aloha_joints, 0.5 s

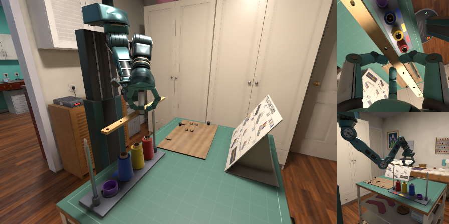R joints 30 40 108 -15 -113 -167, 472 -255 262, -4 5 -100, -59 80 6, 26, tips 0 -20 135, 21 12 136, -17 10 134. Torso joints 761. Base. Camera 838 -670 452, -50 80 -32, 85 53 0
[0.526, 0.693, 1.880, -0.264, -1.966, -2.915, 0.18, 0.000, -0.020, 0.135, 0.021, 0.012, 0.136, -0.017, 0.010, 0.134, 0.761, 0.000, 0.000, 0.000]

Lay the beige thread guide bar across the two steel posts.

[0.641, 0.644, 1.939, -0.228, -1.906, -2.951, 0.08, 0.000, -0.018, 0.133, 0.012, 0.007, 0.131, -0.012, 0.007, 0.131, 0.761, 0.000, 0.000, 0.000]
